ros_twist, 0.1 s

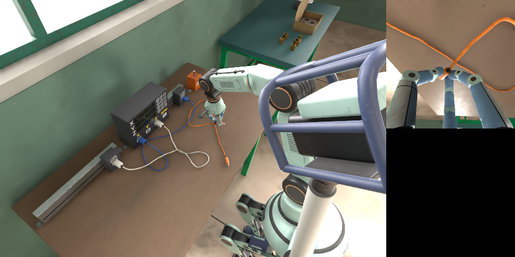R 407 -149 61, -14 -14 -98, 72 -69 0, 6, tips 0 -23 144, 4 0 144, -6 0 145. Base. Camera 92 557 885, 35 -55 -76, -84 -55 1

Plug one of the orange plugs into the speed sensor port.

twist: {linear: {x: 0.040, y: -0.060, z: -0.002}, angular: {x: 0.05, y: -0.01, z: 0.74}}
gripper: {position: 0.021}
thumb: {thumb_x: 0.000, thumb_y: 0.000, thumb_z: 0.000}
index: {index_x: 0.000, index_y: 0.000, index_z: 0.000}
middle: {middle_x: 0.000, middle_y: 0.000, middle_z: 0.000}
cmd_vel: {linear: {x: 0.000, y: 0.000}, angular: {z: 0.00}}
